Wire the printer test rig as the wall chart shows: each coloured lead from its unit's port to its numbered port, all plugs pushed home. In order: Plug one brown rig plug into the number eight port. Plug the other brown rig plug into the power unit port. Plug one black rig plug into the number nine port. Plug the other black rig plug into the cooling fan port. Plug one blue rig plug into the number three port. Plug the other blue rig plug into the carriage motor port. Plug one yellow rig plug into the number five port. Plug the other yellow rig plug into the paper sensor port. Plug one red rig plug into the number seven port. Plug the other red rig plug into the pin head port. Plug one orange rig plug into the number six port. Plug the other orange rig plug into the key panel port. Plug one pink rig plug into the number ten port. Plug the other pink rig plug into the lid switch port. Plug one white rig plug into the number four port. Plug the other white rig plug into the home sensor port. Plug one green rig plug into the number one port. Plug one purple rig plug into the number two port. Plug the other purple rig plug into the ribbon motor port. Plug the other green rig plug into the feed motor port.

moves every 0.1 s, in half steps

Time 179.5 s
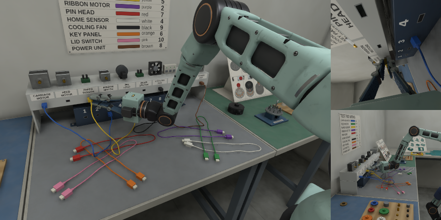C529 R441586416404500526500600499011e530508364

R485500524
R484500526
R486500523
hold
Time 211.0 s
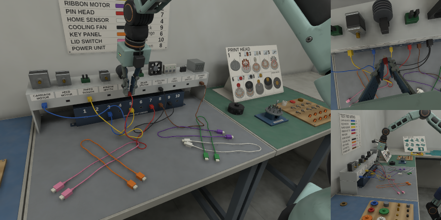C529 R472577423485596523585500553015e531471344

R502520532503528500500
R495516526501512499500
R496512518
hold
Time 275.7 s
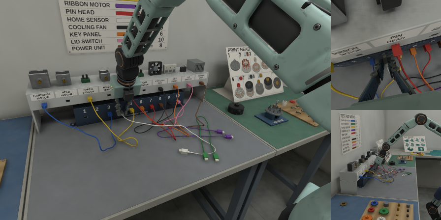C529 R463602427481590539589500545015e513483343

R495502511
R492504517
R488504521
R486504523
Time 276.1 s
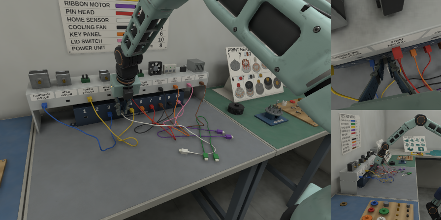C529 R462602429481591538589500545015e513485344

R488504521
R492504517
hold
R490504516
R495504509
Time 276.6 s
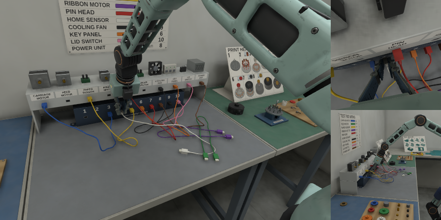C529 R462602429481591538589500545015e513486345

R499502501
R501502496
R503500494
hold
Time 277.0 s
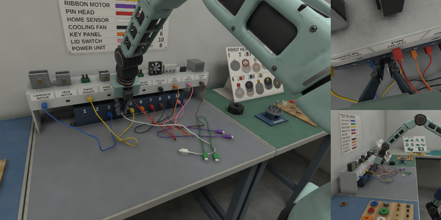C529 R462602429480590539589500545015e513484344

hold
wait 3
R503500494499500499511
hold
hold
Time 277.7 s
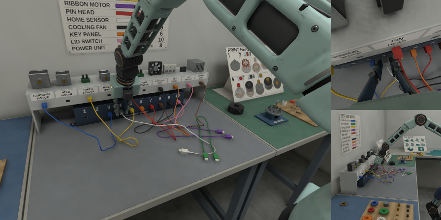C529 R462602428481590539589500545026e513484344

hold
R499500501
R497500503501500501500
hold
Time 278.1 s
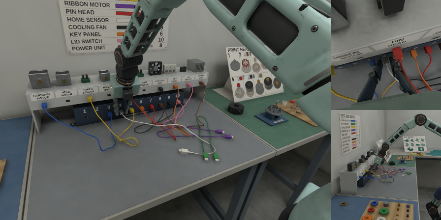C529 R462602429480590539589500545026e513484344

R501502499
R504502496
R504500496
R503500497
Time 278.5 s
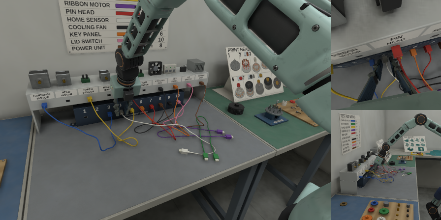C529 R463602428480590539589500545026e513483344

hold
hold
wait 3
R500500500500500500474
hold
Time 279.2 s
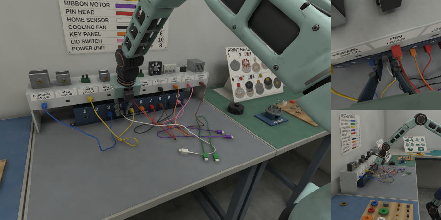C529 R463603428480590539589500545019e513483343

hold
hold
hold
hold
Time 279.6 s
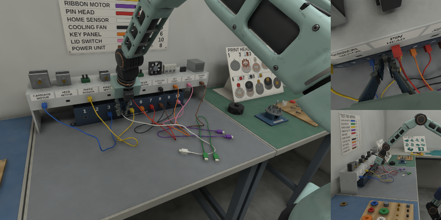C529 R463603428480590539589500545015e513483343

R499500501
R497502506
R493502510
R492502517
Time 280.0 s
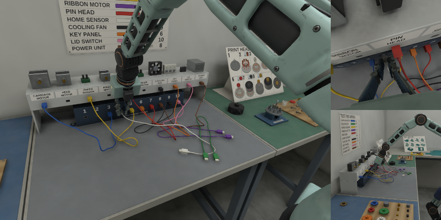C529 R463602428481590538589500545015e513484344

R489504520
R488504521
hold
hold
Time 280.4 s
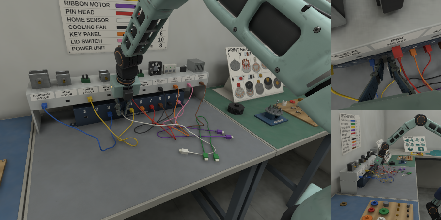C529 R462602428481591537589500545015e513485344

R492504517
R496502507
R500500500
R501500499
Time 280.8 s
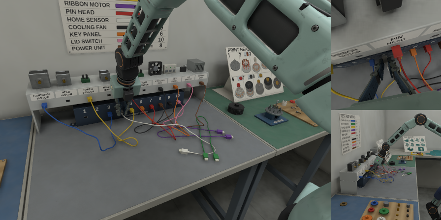C529 R463603428481590539589500545015e513484344

R501498496
hold
hold
hold
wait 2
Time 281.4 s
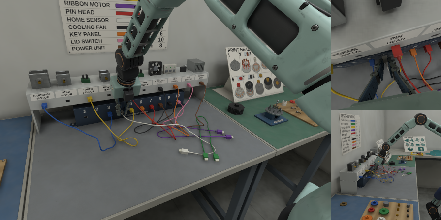C529 R463603428480590539589500545015e513483343

R501498496500500500510
hold
hold
hold
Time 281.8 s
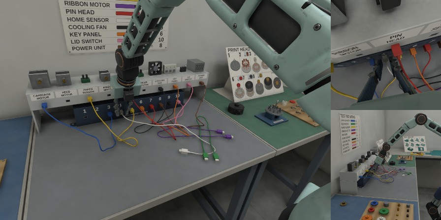C529 R463602427480590539589500545025e513483343

R501492499
R503474494
R504448487
R502424477
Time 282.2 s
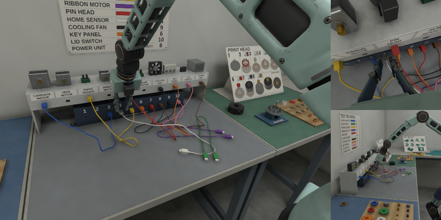C529 R463594425480590539589500545025e515478341

R512414464500496500500
R530416448499492499500
R551430438497482497500
R567450434497468497500
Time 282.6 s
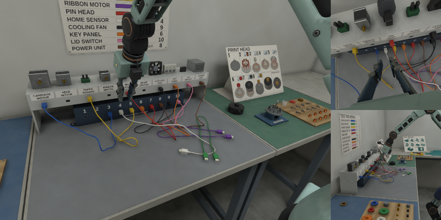C529 R471577413477590537584499554025e525462331

R576470435494458497500
R582480437493454496500
R589488442494452494500
R594494446496450496500
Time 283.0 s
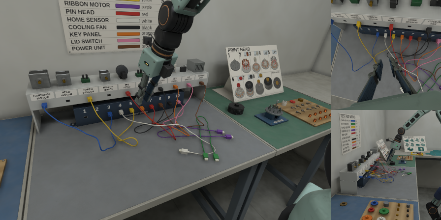C529 R489573399469592525561499579025e548453328

R594502451496452496500
R598508453494452494500
R600516457494452494500e588506501
R600524463496454496500e582512504
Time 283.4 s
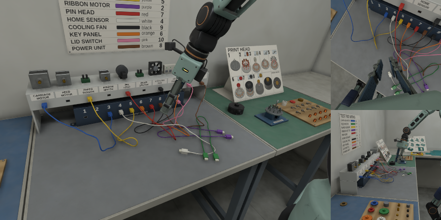C529 R510575389466593511529500596025e568451326

R597532468497456494500e572516508
R590540473497458494500e561520514
R575548480498466496500
R556554485500474497500
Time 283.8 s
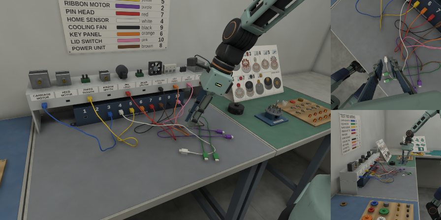C529 R528584384467594500500500600025e582456329

R534548491500484497500
R517540497
R508526500
R503510500
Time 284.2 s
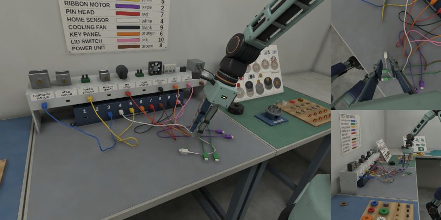C529 R532591383468595498496500600025e585460333

hold
hold
hold
hold
R493512499500506500500
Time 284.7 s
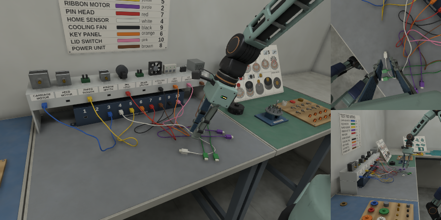C529 R532591383468595499496500600025e585460333

R487526496499514499500
R483542495500524497500
R483550495500530497500
R484554496500522497500
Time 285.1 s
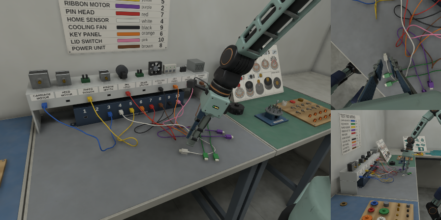C529 R529600382469595503512501599025e580462338

R490552499501510499500
R494542497
R499526499500500500500
R500512500
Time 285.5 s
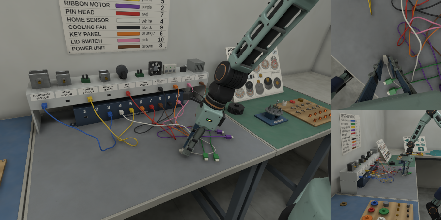C529 R527609381470595505516501599025e577467344

R501504501
hold
hold
hold
R500500500500500500475
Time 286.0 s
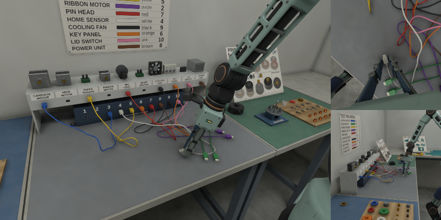C529 R527609381470595505516500599025e577467344

hold
hold
hold
hold
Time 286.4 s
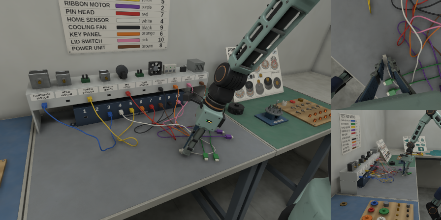C529 R527609381470595505516500599015e577467344

hold
R497490500
R492474500
R479454505500506500500
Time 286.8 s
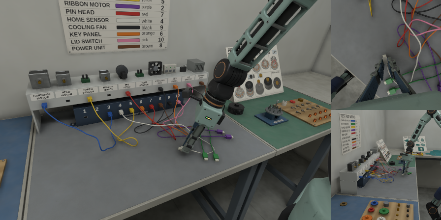C529 R526606382470595505517500599015e577465343

R458438509500514500500
R441430521500524500500
R434428537500532500500
R435430551499538501500
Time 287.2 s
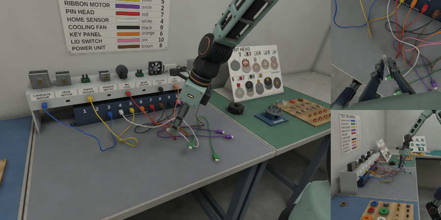C529 R513590388472595511537500593015e566457334

R441434565499540501500
R446442576500542500500
R449448584501542499500
R452460590503542500500
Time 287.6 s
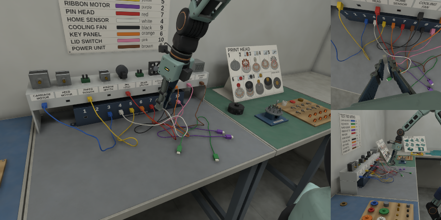C529 R502578405477596518564501577015e552455332

R455470596501544501500
R458486596501542501500
R461502593503540500500
R464514584503534500500
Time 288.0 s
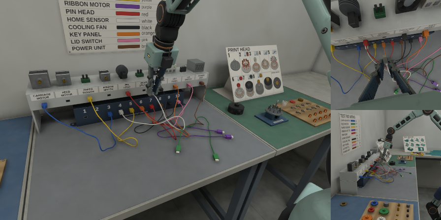C529 R493576426484596524585501553015e539463340

R470520566503524500500
R477520550503514500500
R484516534
R491510521501502501500
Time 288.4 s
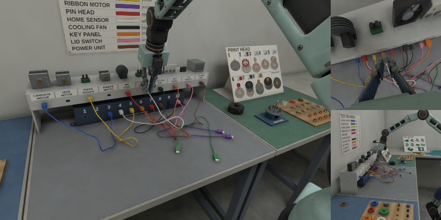C529 R488580436487596526589500545015e532473346

R497504509
hold
hold
hold
hold
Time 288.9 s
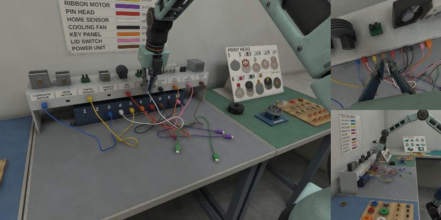C529 R488580437486595527589500545015e532474347

R499502504
R496506510499500499500
R495508511
R495508509
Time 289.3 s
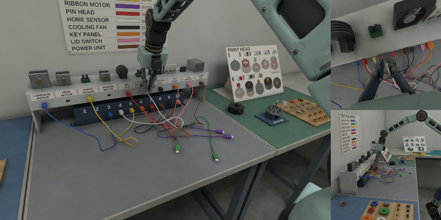C529 R487581439487596526589500545015e531476348

R495504509
R495504509
R495504511
R492506517
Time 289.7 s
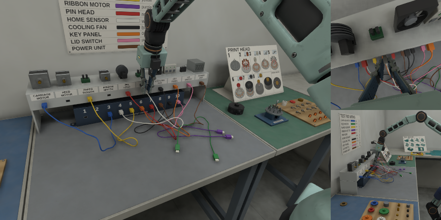C529 R487581440487596526589500545015e530478350

R489506520
R488506524
R488506524504500501500
hold
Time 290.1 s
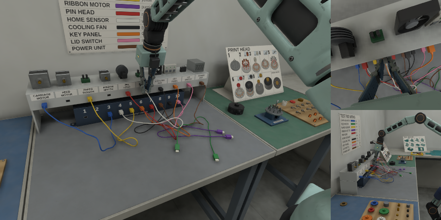C529 R486581441488596525589500545015e529481351

hold
R492506514
R496504507
R500504500
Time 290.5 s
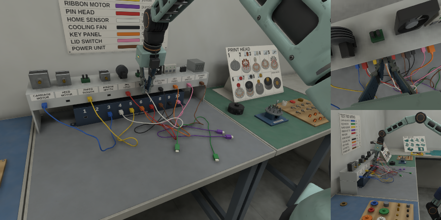C529 R486581441487596526589500545015e529480351

R501502496
R503500494
R503500494
hold
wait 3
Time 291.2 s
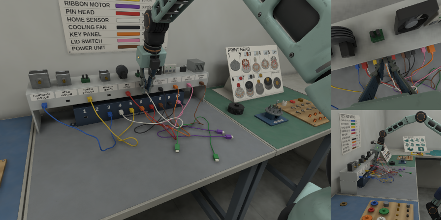C529 R486582441487595527589500545015e530479350

R503500494499500499510
hold
hold
hold
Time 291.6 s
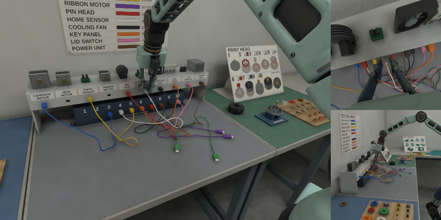C529 R486582440487595527589499545025e530478349

R503492494500498500500
R508480483500496500500
R515470476501484501500
R521474470501462501500
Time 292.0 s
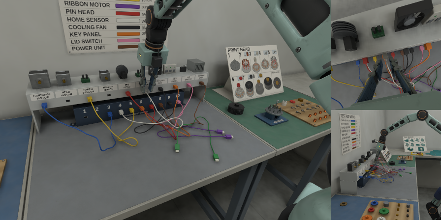C529 R488578437485595527587499550025e533474347

R525478468500446503500
R526482464500436503500
R526486464502434504500
R526490464502434504500
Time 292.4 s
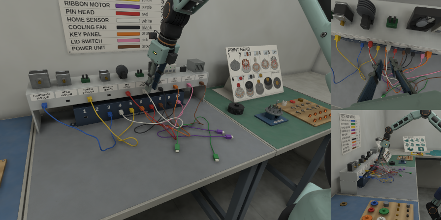C529 R493574430473594518556500583025e548468347

R526492464500432503500
R526496464500432503500
R526498464500432503500
R528500465499434504500
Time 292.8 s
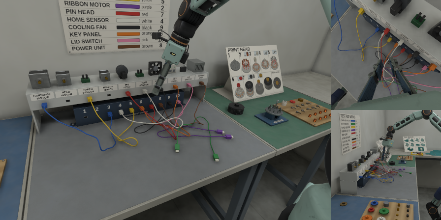C529 R499572421465594503508500600025e561470349

R526502464497432503500
R528504463499432501500
R526506461500432503500
R528508463497432503500
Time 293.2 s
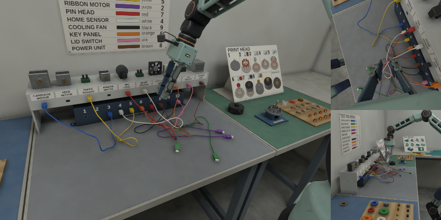C529 R505573413466593484458500591025e567475353

R526510464497434503500
R526514461497434503500
R526516458499432501500
R525520460497434500500
